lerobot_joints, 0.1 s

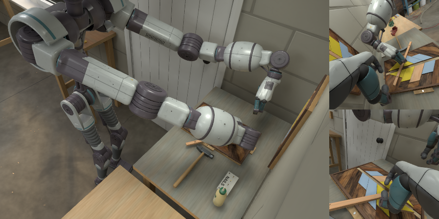R joints 85 -1 -122 27 -14 76 93, 739 118 921, -32 13 -94, -16 97 18, 9, tips 24 38 133, 26 79 135, 8 54 93. L joints 68 19 -21 44 65 -98 -79, 845 245 1035, 0 0 -100, -6 100 0, 28, tips 24 -25 133, 25 -92 135, 9 -54 93. Torso joints 569. Base. Camera 804 -719 1897, -30 62 -73, 89 46 3
{"right_j1.pos": 85.3, "right_j2.pos": -1.4, "right_j3.pos": -121.5, "right_j4.pos": 26.8, "right_j5.pos": -13.8, "right_j6.pos": 75.7, "right_j7.pos": 92.9, "right_grip.pos": 7, "right_thumb_x.pos": 24.0, "right_thumb_y.pos": 37.5, "right_thumb_z.pos": 133.0, "right_index_x.pos": 26.0, "right_index_y.pos": 79.3, "right_index_z.pos": 135.1, "right_middle_x.pos": 8.4, "right_middle_y.pos": 54.1, "right_middle_z.pos": 92.7, "left_j1.pos": 68.4, "left_j2.pos": 18.5, "left_j3.pos": -21.4, "left_j4.pos": 44.4, "left_j5.pos": 65.3, "left_j6.pos": -97.5, "left_j7.pos": -79.3, "left_grip.pos": 23, "left_thumb_x.pos": 24.4, "left_thumb_y.pos": -24.7, "left_thumb_z.pos": 133.3, "left_index_x.pos": 25.0, "left_index_y.pos": -91.5, "left_index_z.pos": 134.9, "left_middle_x.pos": 8.6, "left_middle_y.pos": -54.3, "left_middle_z.pos": 92.5, "t1.pos": 568.8, "forward.pos": 0.0, "left.pos": 0.0, "turn_left.pos": 0.0}

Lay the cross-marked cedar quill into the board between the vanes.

{"right_j1.pos": 86.7, "right_j2.pos": -0.7, "right_j3.pos": -122.0, "right_j4.pos": 30.1, "right_j5.pos": -16.6, "right_j6.pos": 75.5, "right_j7.pos": 86.4, "right_grip.pos": 7, "right_thumb_x.pos": 24.4, "right_thumb_y.pos": 38.3, "right_thumb_z.pos": 132.6, "right_index_x.pos": 26.3, "right_index_y.pos": 79.4, "right_index_z.pos": 135.6, "right_middle_x.pos": 8.4, "right_middle_y.pos": 53.9, "right_middle_z.pos": 92.0, "left_j1.pos": 68.4, "left_j2.pos": 18.5, "left_j3.pos": -21.4, "left_j4.pos": 44.4, "left_j5.pos": 65.3, "left_j6.pos": -97.5, "left_j7.pos": -79.3, "left_grip.pos": 24, "left_thumb_x.pos": 24.4, "left_thumb_y.pos": -24.4, "left_thumb_z.pos": 133.3, "left_index_x.pos": 25.1, "left_index_y.pos": -91.7, "left_index_z.pos": 135.0, "left_middle_x.pos": 8.6, "left_middle_y.pos": -54.3, "left_middle_z.pos": 92.7, "t1.pos": 568.7, "forward.pos": -0.1, "left.pos": 0.1, "turn_left.pos": 0.0}
